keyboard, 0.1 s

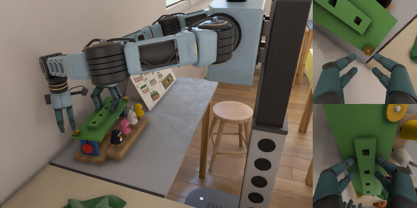R -221 506 945, -7 97 -23, 96 0 -29, 47, tips 18 -32 131, 19 32 131, -19 32 131, -19 -32 131. L -329 485 774, 1 100 0, 34 0 -94, 36, tips 19 26 131, 19 -26 131, -19 -25 131, -19 25 131. Base. Camera 631, -1 47 88, 100 3 0

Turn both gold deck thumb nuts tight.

R> thumb 1 0 0 L> d3 f1 s3
